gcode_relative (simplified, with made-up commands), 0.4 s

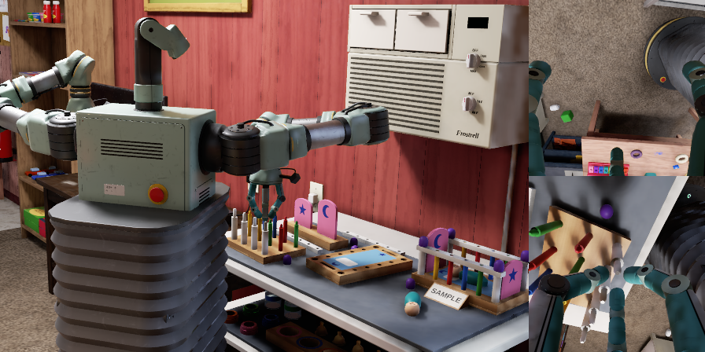R 335 -202 147, 0 0 -100, -69 72 0, 20, tips 0 -18 147, 15 8 146, -15 9 147. L 370 372 288, 0 0 -100, 0 -100 0, 142, tips 0 82 147, 71 -41 147, -71 -41 147. Base. Camera -1393 -652 669, 94 25 -23, 26 -97 2

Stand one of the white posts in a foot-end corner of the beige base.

T1 G91 G1 X0.0 Y-2.0 Z-24.2
